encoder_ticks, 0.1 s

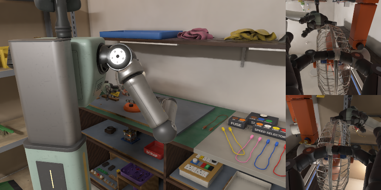R joints -20 32 12 115 -42 19 -62, 500 -205 930, 66 75 0, -75 66 -4, 15, tips 0 -18 128, 23 78 145, 0 14 131, -23 78 145. L joints 67 18 -94 50 -14 76 -41, 584 -63 930, -34 -94 1, 94 -33 4, 15, tips 0 17 128, 23 -78 145, 0 -15 130, -23 -79 144. Torso joints 711. Base. Camera -810 -498 1369, 93 18 -31, 19 -98 -2
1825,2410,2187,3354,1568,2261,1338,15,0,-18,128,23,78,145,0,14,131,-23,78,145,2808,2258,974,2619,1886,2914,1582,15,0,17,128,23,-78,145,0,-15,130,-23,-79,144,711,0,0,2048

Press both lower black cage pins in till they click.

1823,2410,2188,3355,1567,2262,1338,14,0,-19,128,23,77,145,0,13,130,-23,79,144,2808,2259,973,2618,1885,2916,1582,15,0,17,127,23,-78,145,0,-15,130,-23,-79,145,711,0,0,2048
